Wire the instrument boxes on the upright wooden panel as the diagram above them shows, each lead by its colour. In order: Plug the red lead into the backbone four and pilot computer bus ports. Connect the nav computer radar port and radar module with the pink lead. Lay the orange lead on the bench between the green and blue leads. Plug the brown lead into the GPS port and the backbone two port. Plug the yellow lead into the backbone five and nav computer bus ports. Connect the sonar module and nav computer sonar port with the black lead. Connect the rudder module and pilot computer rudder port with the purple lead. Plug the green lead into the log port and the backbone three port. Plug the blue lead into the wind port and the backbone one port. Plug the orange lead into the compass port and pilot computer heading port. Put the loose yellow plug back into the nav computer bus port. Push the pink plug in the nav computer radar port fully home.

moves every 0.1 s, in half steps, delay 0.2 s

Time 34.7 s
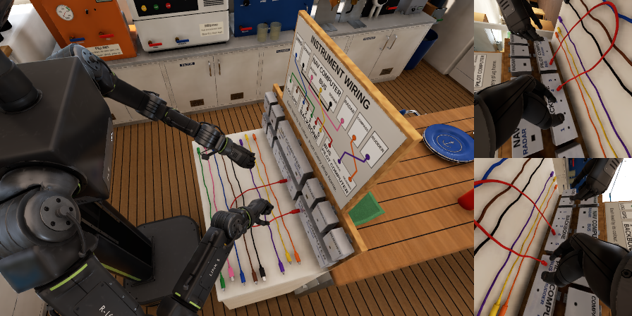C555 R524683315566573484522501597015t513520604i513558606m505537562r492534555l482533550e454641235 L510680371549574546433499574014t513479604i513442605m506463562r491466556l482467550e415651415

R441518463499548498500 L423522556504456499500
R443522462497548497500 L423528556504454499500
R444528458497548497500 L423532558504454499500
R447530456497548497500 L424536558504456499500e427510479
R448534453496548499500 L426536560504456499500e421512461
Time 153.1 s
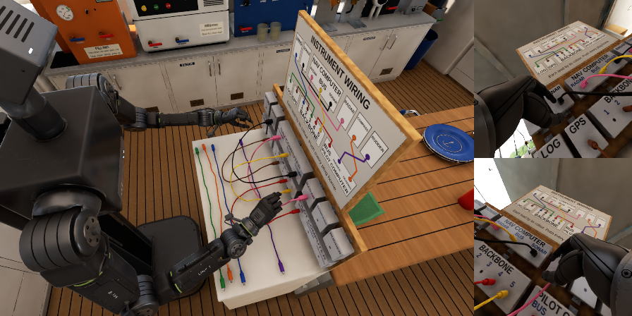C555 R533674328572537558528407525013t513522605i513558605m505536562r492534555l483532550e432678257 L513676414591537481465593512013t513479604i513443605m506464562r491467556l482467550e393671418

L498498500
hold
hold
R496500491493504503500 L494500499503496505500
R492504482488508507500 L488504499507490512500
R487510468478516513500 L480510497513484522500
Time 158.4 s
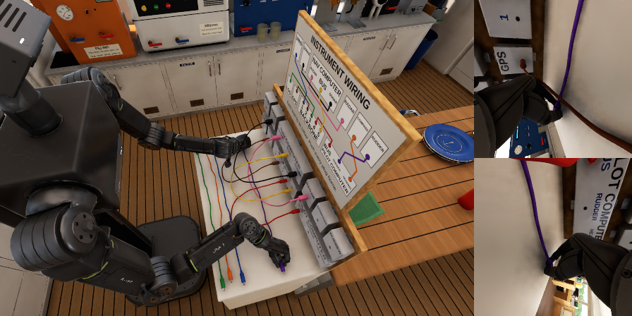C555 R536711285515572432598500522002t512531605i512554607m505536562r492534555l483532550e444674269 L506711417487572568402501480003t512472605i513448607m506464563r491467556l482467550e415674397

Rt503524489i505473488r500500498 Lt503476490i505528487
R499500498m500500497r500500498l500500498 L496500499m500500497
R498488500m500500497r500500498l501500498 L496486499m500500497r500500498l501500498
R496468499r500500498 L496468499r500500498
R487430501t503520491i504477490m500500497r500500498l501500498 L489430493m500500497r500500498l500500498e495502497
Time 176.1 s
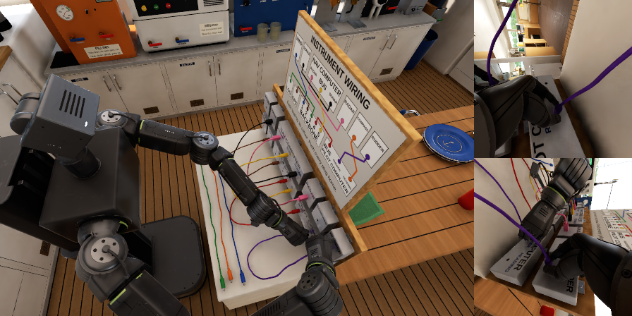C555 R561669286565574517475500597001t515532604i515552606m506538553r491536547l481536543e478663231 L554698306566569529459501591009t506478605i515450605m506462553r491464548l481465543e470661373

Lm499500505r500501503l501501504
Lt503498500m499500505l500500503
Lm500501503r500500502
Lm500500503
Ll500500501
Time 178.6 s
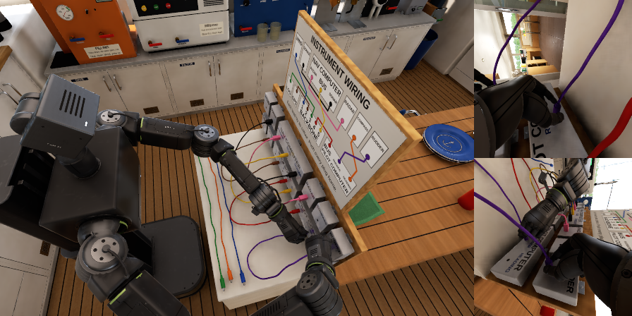C555 R561669286565574517475500597001t515531604i513552606m506538553r491536547l481536543e478663231 L554698307571569513481501598011t512477605i513444605m505463562r492467555l482467550e470661379

L500498502t500495500i501506500
Lt500499500i500502500
Rt500520492i504476490 L502498500t501492497i501508497m500500499r500499499
Lt501486495i502514494m500500497r500500498l501500498
Lt501481492i503517492r500500497
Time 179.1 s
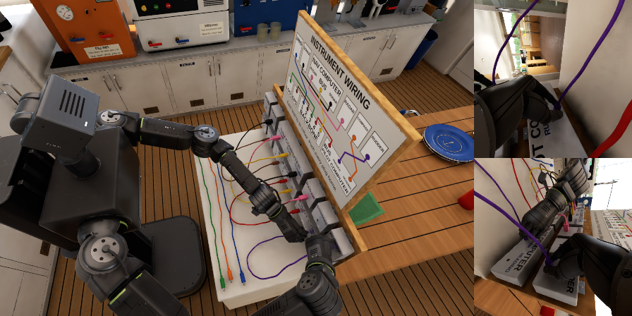C555 R561669286565574517475500597001t515531604i513552606m506538553r491536547l481536543e478663231 L554698306571569513481501598004t513473605i513450606m505463562r492467555l482467550e470661379

Lt501482493m500500497
Lt501481493i503517493m500500497r500500498l501500498
Lt502479492i504520492r500500498
L500498500t502477491i504522490m500500497r500500498l500500498
L500498498t502477490r500500498l500500498
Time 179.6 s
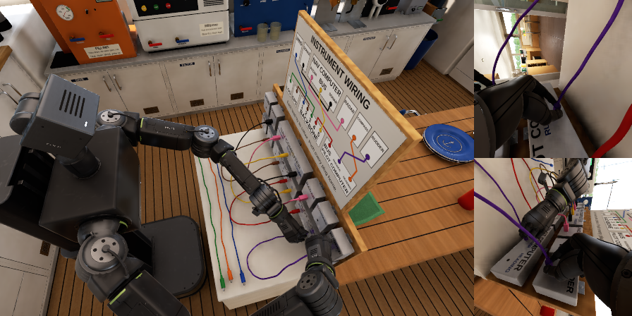C555 R561669286565574517475500597001t514531604i513552606m506538553r491536547l481536543e478663231 L554698306571569513481500598002t513472604i513451605m505463558r492467552l483467547e470660379

L502498500m500500498r500500498
Rt499520492 L505500503m500500498r500500498l500499498
L507500506
L510500509
L512500509t500478491i504523489m500499498r500499499l500499499
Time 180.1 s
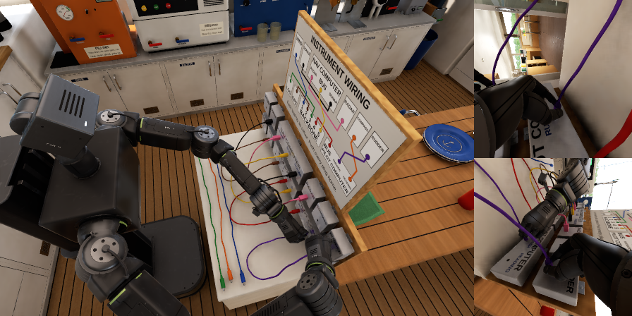C555 R561669286565574517475500597001t514531604i513552606m506538553r491536547l481536543e478663231 L554698306571569513481501598001t515471604i514451606m506463554r492467549l482467544e470660378

L514500511
L514500510
L516502512
Lt497478491r500499499l500499500
L508502508
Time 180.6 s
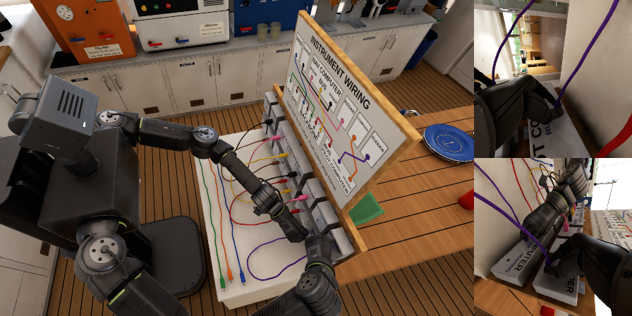C555 R561669286565574517475500597001t514532604i513552606m506538553r491536547l481536543e478663231 L556698306571569513482501598002t516471604i513451605m506462552r492466548l482466543e470660377

L503500505
L500502502
Lr499499499
hold
hold
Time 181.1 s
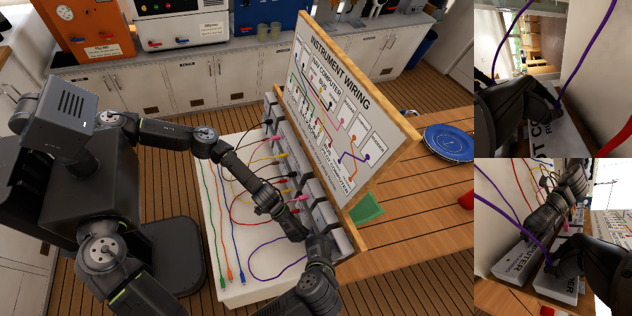C555 R561669286565574517475500597001t514531604i513552606m506538552r491536547l481536543e478663231 L556698306571569513482501598002t515471604i513451605m506462552r492465547l482465543e470660377

Rt499515494i503481493 Lt498483493i503518492
Rt500505498i501493498 Lt499494498i501506498
Rt500499500i500501500 Lt500501500i499500500
Rt500499500 Lt500502500i494498500
Rt500499500i500502500 L500498502t500502500i498498500
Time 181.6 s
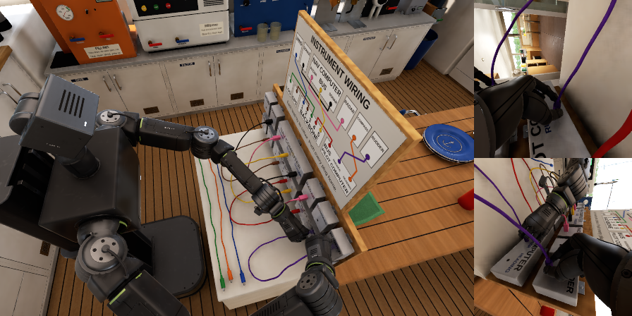C555 R561669287565574517475500597003t514530604i513553606m506538553r491536547l481536543e478663231 L556698307571569513481501598003t514472604i516450606m506462552r491464547l482465543e470660377

Rt500498500i500502500 Lt500502500i499498499
Rt500494500i500505499m500500501r500499501l500499501 Lt500505500i498494499m500500502r500500501l500500501
Rt499493500m500500502r500498503l501498504 Lt499505500m500501505l500500502
Ri500502499m500498506r500499505l500499503 Li499496500m500501504r500501504l500501503
Rt499497500m500499507l501499504 Lt499502500m500501506r501503504l501502505
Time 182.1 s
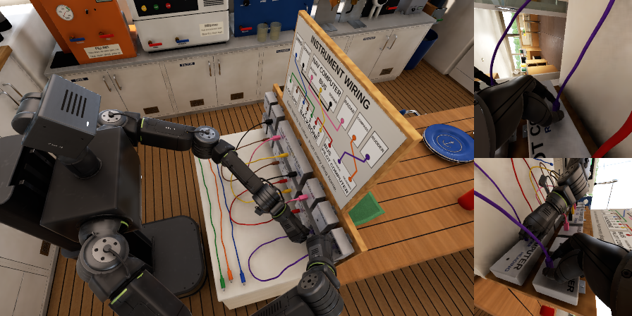C555 R562669287565574517475500597011t514525605i513558606m506538553r492535548l482534544e478663231 L556698307571569513481501598011t514477604i513444605m506463554r491464548l481465544e470660377

R494496501m500499506r500500502l500499503 L494498501m500500503r500501506
R476492496m500500502r500500502l501499503 L478492497m500499503l500501502
R456484494i500499500m500500502 L456486494t499500500m500500502l500500501e502498525
R438468491500508500500r500500502 L425476496r500500502l500500501
R430456492500518500500r500500502l500500501 L399474509m500500502
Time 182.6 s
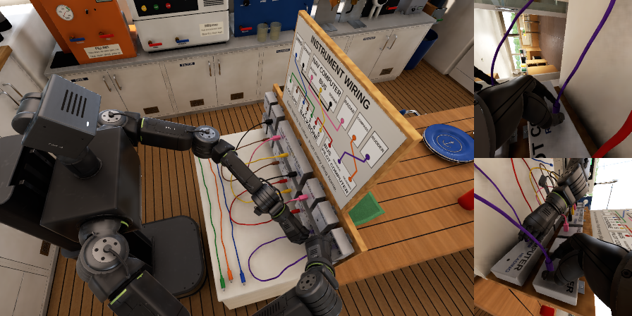C555 R559668286565574517475500597013t513522605i513558605m506536560r492534553l482533549e476663229 L554698306571569513481501598013t513479604i513443605m506463560r491466554l482467549e470660379

R427452495500528500500m500500501 L382474528500492500500
R426458499500534500500 L375480542500484502500
R425470503500538502500 L375484557500474502500
R427482503500538502500 L382488562498468501500
R439490504502534500500 L402492559498470501500
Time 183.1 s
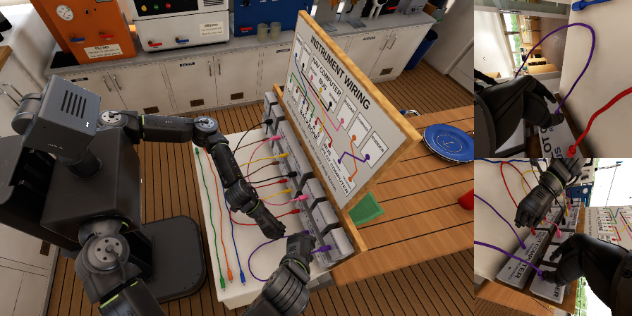C555 R544660284568574504494500600012t513522605i513557605m506536562r492534555l482533550e467659218 L530693311570569518475501597013t513479604i513443605m506463562r491466555l482467549e467664396

R453498505502524500500 L427494548500474502500
R472498504502514500500 L458498529
L480498514
hold
L497498503500498500500
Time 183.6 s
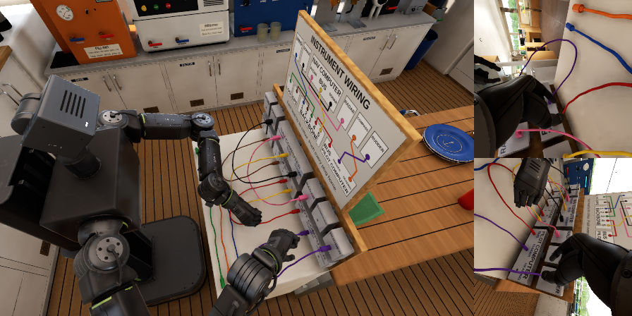C555 R535659284567574493512499599012t513522605i513557605m506536562r492534555l482533550e461655213 L516692321566570528460501592013t513479604i513443605m506463562r491466555l482467549e464668403

hold
hold
R498500501 L498500501
hold
Re498492500 Le500492500
hold
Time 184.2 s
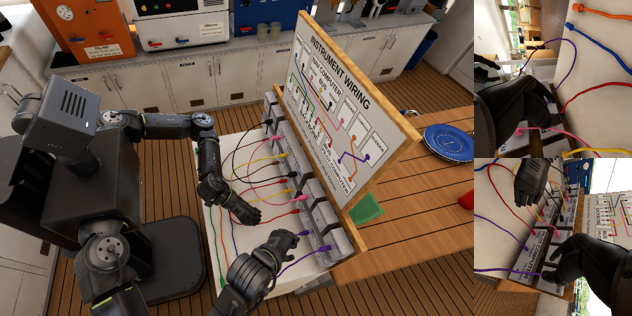C555 R535659284567574493512499599012t513522605i513557605m506536562r492534555l482533550e461655213 L516692321566570529459501591013t513479604i513443605m506463562r491466555l482467549e464668403

Re495482497 Le498486500
Re495480497 Le496488499
Re493474496 L498500501e494486499
Re491472496 Le492486498
R497500503e491468496 Le492482498
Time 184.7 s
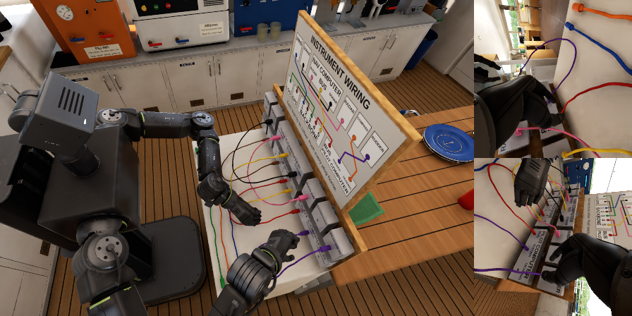C555 R535659284567574493512499599012t513522605i513557605m506536562r492534555l482533550e460653212 L516692321566570529459501591013t513479604i513443605m506463562r491466555l482467549e464666403

Re491464496 Le490480498
Re491462496 Le490478498
Re491462496 Le488478497
Re490460498 L498500501e488476497
Re490458498 Le487474495
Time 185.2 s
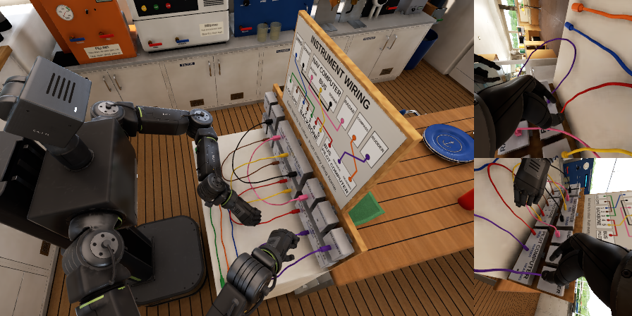C555 R535659284567574493512499599012t513522605i513557605m506536562r492534555l482533550e458646211 L516692321566570529459501591013t513479604i513443605m506463562r491466555l482467549e462662403

Re492456498 Le487472495
Re492458498 Le487472495
Re494460501 Le487472495
Re494460501 Le487472493
Re496462501 Le487472493
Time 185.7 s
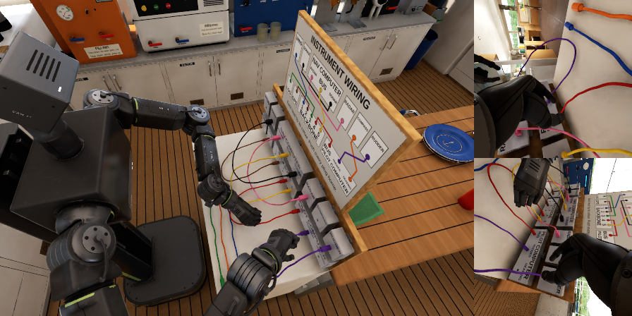C555 R535660284567574493512499599012t513522605i513557605m506536562r492534555l482533550e456636210 L516692321566570529459501591013t513479604i513443605m506463562r491466555l482467549e459657402

Re495464503 Le487472493
Re497466503 Le488472491
Re497466503 Le488472491
Re497468503 Le488472491
Re497470505 L496498501e488472491
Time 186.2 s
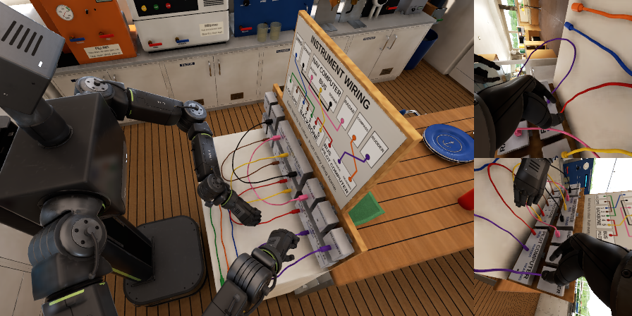C555 R536659284567574493512499599012t513522605i513557605m506536562r492534555l482533550e454627211 L516692321566570529459501591013t513479604i513443605m506463562r491466555l482467549e456650400

Re497470505 Le488470489
R496496501e499470506 Le486470489
Re499472506 Le488472489
Re499480506 L498498501e490476489
Re501486506 Le494482492
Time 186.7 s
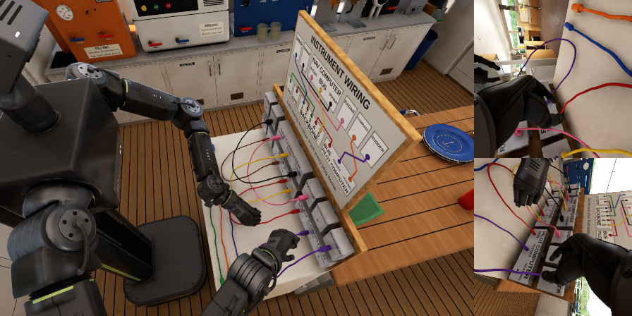C555 R535659284567574493512499599012t513522605i513557605m506536562r492534555l482533550e454621211 L516692321566570529459501591013t513479604i513443605m506463562r491466555l482467549e454645399

Re501490504 Le496486493
L498496501
R498496501
hold
hold
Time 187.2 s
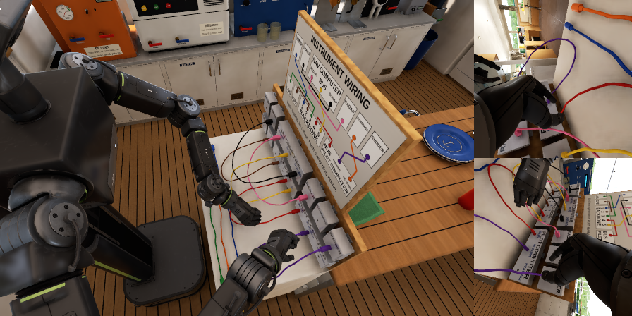C555 R535659284567574493512499599012t513522605i513557605m506536562r492534555l482533550e453617212 L516692321566570529459501591013t513479604i513443605m506463562r491466555l482467549e452641397

R485500503498508500500 L480496516500494500500
R472504504498516501500 L460496531500486502500
R452510505498526501500 L433494558498472501500
R439516506500534500500 L416492577498462501500
R431522506500540500500 L404494590498456501500e436528553
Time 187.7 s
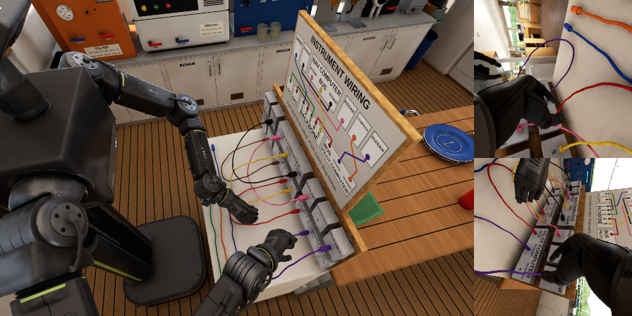C555 R532660284565575487519500598012t513522605i513557605m506536562r492534555l482533550e451619212 L511692325563571533453501588013t513479604i513443605m506463562r491466555l482467549e449643401

R429530506500542500500 L403496598500454502500e430528553
R429536504500542500500 L408496601500452502500e410538549
R430542502500542500500 L411498604500450502500e384554538
R431546498500542500500 L415498607498450501500e342570518
R431550498500542500500 L418500610500450500500e313570499
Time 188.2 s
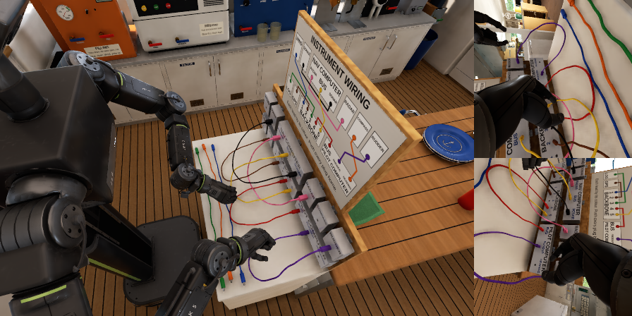C555 R517667284559575469547500588012t513522605i513557605m506536562r492534555l482533550e443629214 L491691345548573549427502568013t513479604i513443605m506463562r491466555l482467549e432651412

R431554496498542500500 L421504615500450500500e309558483
R434556492498542500500 L425506616502448500500e327536477
R437560489498542501500 L429508615502448500500e349520476
R439562488500542502500 L434508612502448500500e369508471
R442564484500542502500e419560555 L439510611502448500500e381502463
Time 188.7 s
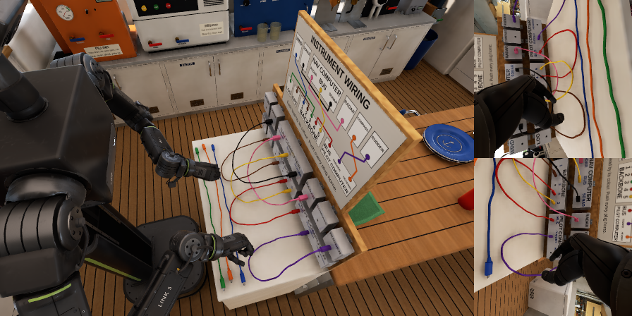C555 R503678282547575453571499570012t513522605i513557605m506536562r492534555l482533550e431643221 L474691369527575561408502538013t513479604i513443605m506463562r491466555l482467549e395661411

R445562481500542500500e400562567 L442512607501450502500e390500451
R450562478498540501500e388558580 L446516604500450502500e400500437
R453562474498540501500e391550585 L451520601500450502500e414500422
R459562474498540501500e405540588 L456526597500448502500e434502414
R465560473498540501500e420532586 L462532590501450502500e455504411
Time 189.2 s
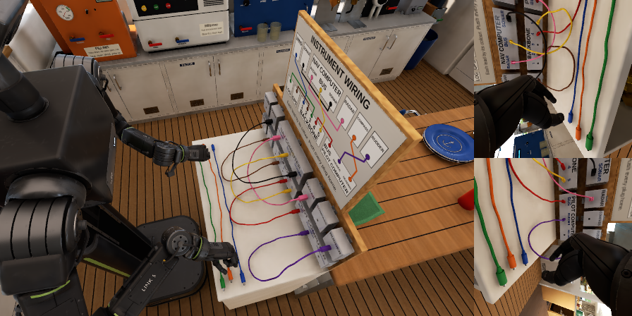C555 R492692278530576442589500545012t513522605i513557605m506536562r492534555l482533550e411655234 L462694391503576565400501503013t513479604i513443605m506463562r491466555l482467549e372661401

R478550480500534502500e445526575 L469538569501462502500e472504426
R489538487500526500500e465520562 L478538548502476500500e485502451
R495522495e482512539 L488528526502488500500
hold
hold
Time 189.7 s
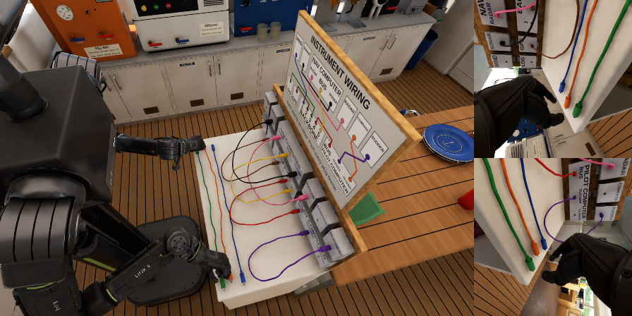C555 R487701273515576436597500524012t513522605i513557605m506536562r492534555l482533550e399660248 L456701405485576564402500478013t513479604i513443605m506463562r491466555l482467549e366662388

hold
L500500500
hold
hold
R500500500 L500500500
R502500499
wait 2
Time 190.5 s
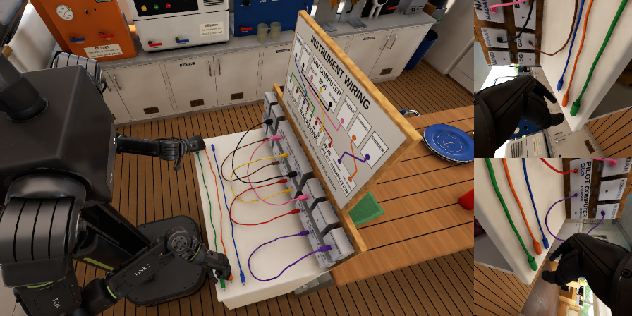C555 R487702273515575436597500523012t513522605i513557605m506536562r492534555l482533550e399660249 L456702406485575564403500477013t513479604i513443605m506463562r491466555l482467549e366662388

R500500500 L500500500
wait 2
R497518503500502500500e489504520 L495514497500492500500
R495534505e481506537 L489528495500486500500
R493546504 L489542495498486500500
R496544501500502500500 L493544496
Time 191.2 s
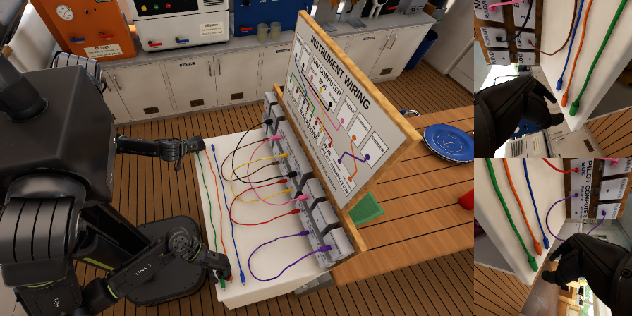C555 R487703273515575436597500523012t513522605i513557605m506536562r492534555l482533550e399660250 L455703405484575564403500475013t513479604i513443605m506463562r491466555l482467549e366662387

R498534501 L497538497500496500500
R500524500 L499528498
R500514500 L498516500
hold
hold
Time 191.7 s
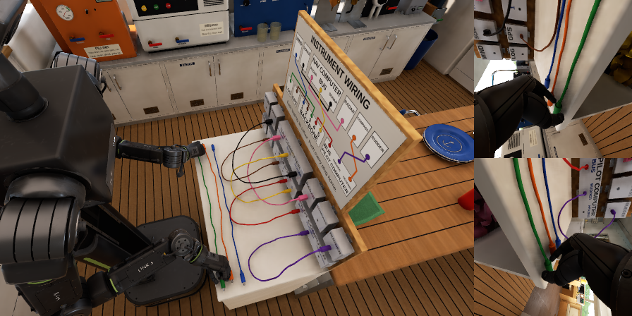C555 R486711274514575436598500522012t513522605i513557605m506536562r492534555l482533550e397661255 L454711405480575563405500470013t513479604i513443605m506463562r491466555l482467549e368663384

Ri500501500
hold
Rt501503500i500498500 Lt500498500i500502500
Rt501505500i500497500 Lt500496500i501504500
hold
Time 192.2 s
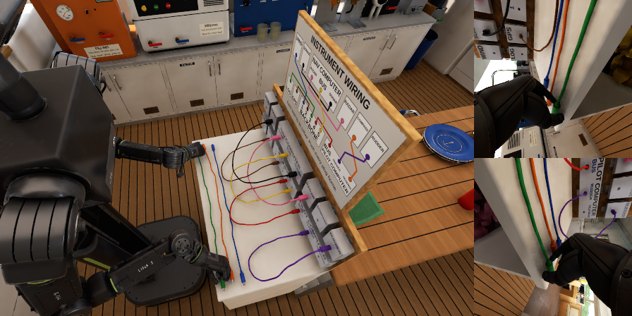C555 R486711274514575436598500522012t512522604i513557605m506536562r492534555l482533550e397661255 L454711405480575563405500470013t513479604i512442605m506463562r491466555l482467549e368663384

Rt501505500i500496500 Lt500497500i501505500
Rt501505500i501495500 Lt500499500i501506500
Rt501505500 Lt500502500
Rt501505500i501494500 Li501507499
Rt501505500i501493500 Li501508499
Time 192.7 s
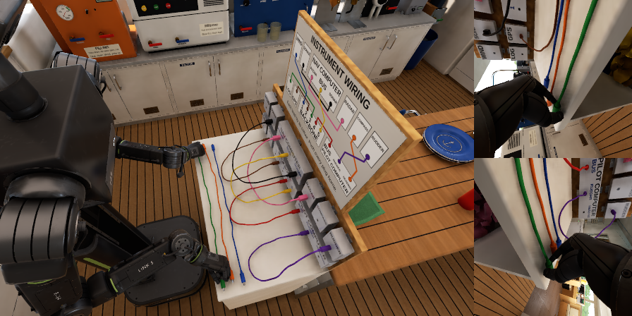C555 R486711274515575436598500522004t512529605i512555606m506536562r492534555l482533550e397661255 L454711405481575563405500470009t513476604i512445606m506463562r491466555l482467549e368663384

Rt501501499i501496499 Li501508499
Rt501507497i501491497
Rt502514494i503485494m500500498r500500498l500500498 Li501508499
Rt502518493i504480492m500500497l501500498 Li501508499
Rr500500498 L498504500i501509499
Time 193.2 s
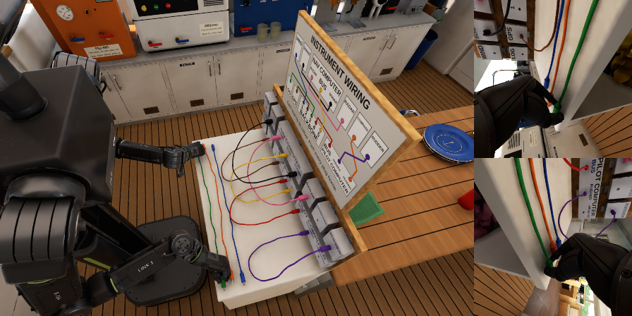C555 R487711274515575436598500522002t512531604i513553606m506536562r492534555l482533550e397661255 L454711405481575563405500470009t513478604i513449606m506463562r491466555l482467549e368663384

Rm500500497r500500498l501501498 Lt500496500i501508498
Rt502515494m500500497r500500498 Lt501488498i503514495m500500499r500500498l501500499
Rr500500498l500500498 Lt502482495i504520491m500500497l501500498
Rm500500497r500500498l500500498 Lt502482494i504521490r500500497
Li504521491m500500497l501500498
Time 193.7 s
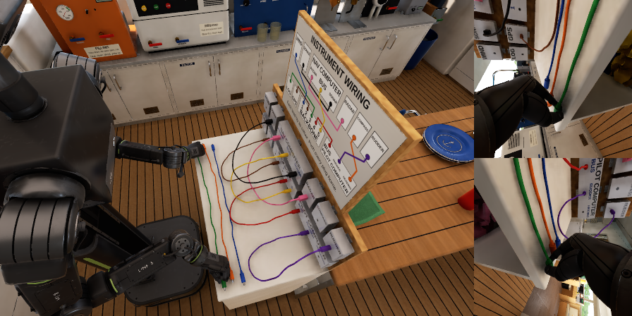C555 R487711273515575436598499522000t512532604i515553606m506536557r492534551l483534547e397661255 L454711405481575563405501470004t513474604i513453606m506463561r491466554l482467549e368663384

R496504501m500500497r500500498l500500498 L498502500m500500497r500500498l500500498
R497490503 L500490500r500500498
R500472510500496502500 L508472500498502500500m500500497r500500498l500500498
R504442526500484502500t503516494m500501499r500501498l500501499 L524438504498512500500t501485495i503518492r500500498
R506418543500470500500t503511496i499486495 L541412510500524500500t501490497i502512495m500500498r500500498l500499498
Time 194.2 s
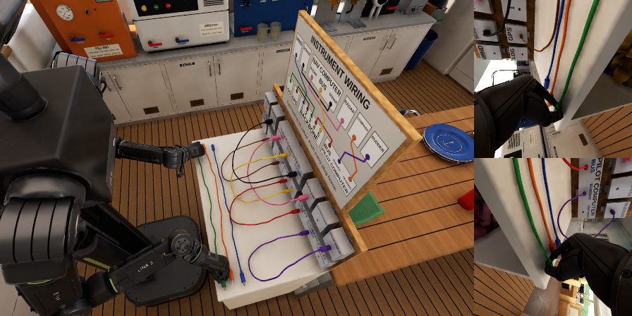C555 R486710274514575436598500522000t512532604i516553606m506536554r492534549l482533544e397661255 L454711405480575563405500470003t513475604i513454606m506463557r492466551l482467546e368663384

R504406561500458500500t503506498i498491497 L558402516500536500500t500492498i501510497m500500498r500499498e517502531
R501404574500454500500t503508497i499489496r500501499l500501499 L567406522500542500500t502489497i501511496e525506524
R496410585500452500500t503511496i501488496e514502495 L570420525500544500500t502487497i503514495m500499498r500499499l500499499e531508526
R492416593500454500500t502514495i502487495e510510517 L570436527500546500500t502485496i503516494r500499499e535504550
R491424599500454500500t502516495i503485495e503514540 L567452528500546498500t502483495i501517493e538496575
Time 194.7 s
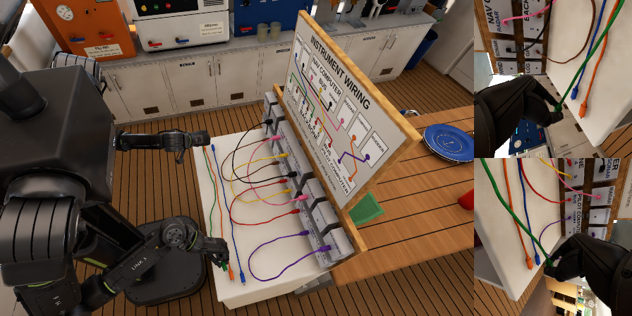C555 R488691287531575442588500548002t514530604i513552605m506537553r492536547l482535543e399660250 L466691408496576565400500494004t512476604i515454606m506463553r492465548l482465544e372664389

R491428605500454500500t502517494i503484494e508518551 L565464530500546498500t503482494i500519491r500499499
R494436610500454500500t502518493i503483494e523520549 L560478531500546498500t505482493i497519490
R496444612500452500500i502482493e543522543 L559490530500546500500t508482494
R502454613502452500500e569522531 L557500528500546500500i502519492
R506464612502452500500e581520530 L556508526498544500500
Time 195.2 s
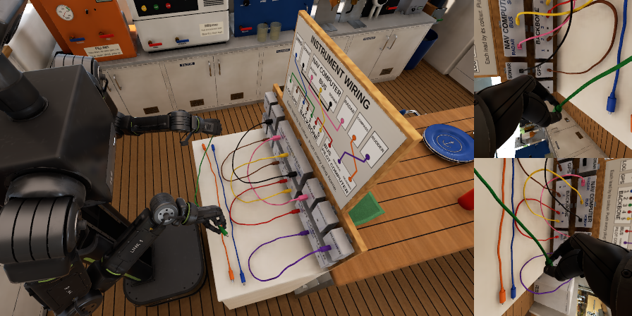C555 R487676310549575455567501574001t514531604i513552605m506537553r492536547l482535543e402664260 L481684414518575563404500527004t511475604i515455606m506462553r492464547l482465543e379661407

R514476612502454500500 L552514525498544500500
R523488610500454500500 L549520526498546500500
R534500609502452500500 L547524528498546500500
R544512607502452500500 L545528527498546500500
R556526602502452500500e618492514 L543530527498546500500t500481493i503519491
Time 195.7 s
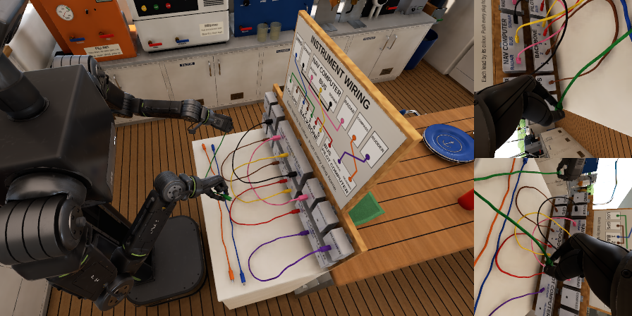C555 R491671334561575474538501592001t514531604i513552605m506537553r492536547l482535543e419668268 L493687419537576554418500557004t516475605i514454606m506462552r492464547l482465543e387652425

R566538594502454500500t500517493e623484509 L542532524498546500500
R577550582502458500500e618476505 L542532524498546500500
R585560574503460503500e604472512 L540532524498544500500
R590568563501462502500e597468515 L538530530500544502500
R593572551501464502500 L539526534501542502500
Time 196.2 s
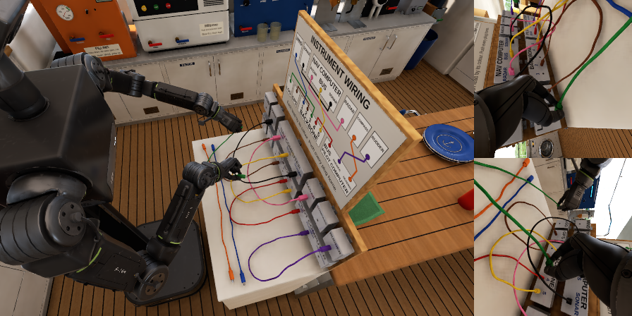C555 R505680355566575495507501600001t513531604i513552605m506537553r492536547l482535543e443665271 L504694423553576538442500582004t515475604i515454606m506462552r492464547l482465543e399638440

R597574542502466500500 L543518535502542500500
R597574531504468501500 L543512527500542500500
R586560518504474501500 L536506515499538498500
R570542508504482501500 L527500506499530498500
R543522502
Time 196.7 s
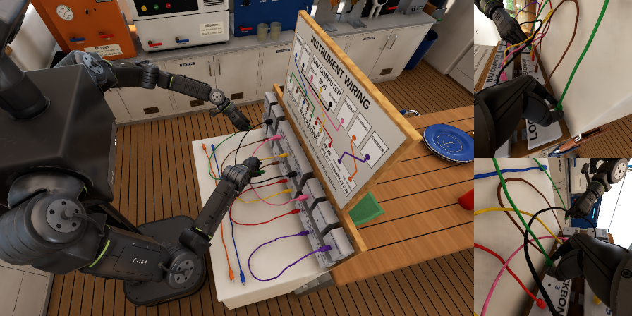C555 R524695366565576511482501598001t512531604i513552605m506537553r492536547l482535543e462656276 L513698429562576520469500595004t515475604i515454606m506462552r492464547l482465543e412635440

L504498499500508500500t500484495i502517493
Lt500490497i501511496
Rt502512496i502487496m500501500 Lt500492498i501509497
Rt501507498i501491498
Lm500500501
